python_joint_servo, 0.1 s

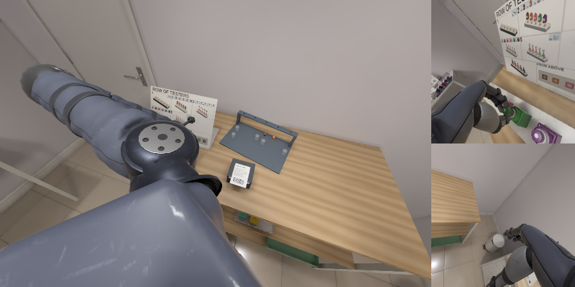R joints -51 82 99 121 95 -99 23, 351 -437 526, 0 0 -100, 100 0 0, 96, tips 15 -12 123, 21 106 124, 4 106 125, -13 107 122, -28 104 102. L joints 76 123 -127 127 -151 76 -41, 93 593 142, -4 4 -100, 36 -93 -6, 8, tips 15 -35 124, 24 -60 125, 6 -57 125, -10 -43 56, -22 -42 51. Torso joints 859. Base. Head 63 51. Camera 85 68 725, 29 56 -77, 89 -46 0
right.servo_j([-0.895, 1.432, 1.728, 2.108, 1.664, -1.732, 0.406])
right.gripper.move(0.096)
right.move_thumb(0.015, -0.012, 0.123)
right.move_index(0.021, 0.106, 0.124)
right.move_middle(0.004, 0.106, 0.125)
right.move_ring(-0.013, 0.107, 0.122)
right.move_little(-0.028, 0.104, 0.102)
left.servo_j([1.333, 2.154, -2.221, 2.213, -2.635, 1.323, -0.718])
left.gripper.move(0.008)
left.move_thumb(0.015, -0.035, 0.124)
left.move_index(0.024, -0.060, 0.125)
left.move_middle(0.006, -0.057, 0.125)
left.move_ring(-0.010, -0.043, 0.056)
left.move_little(-0.022, -0.042, 0.051)
torso.move(0.859)
base.move(0.000, 0.000, 0.000)
head.move(1.094, 0.886)

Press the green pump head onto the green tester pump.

right.servo_j([-0.895, 1.432, 1.728, 2.110, 1.664, -1.733, 0.408])
left.servo_j([1.310, 2.134, -2.220, 2.202, -2.633, 1.309, -0.694])
left.gripper.move(0.000)
left.move_thumb(0.015, -0.047, 0.120)
left.move_index(0.023, -0.054, 0.123)
left.move_middle(0.006, -0.049, 0.122)
left.move_little(-0.021, -0.041, 0.051)
head.move(1.092, 0.885)
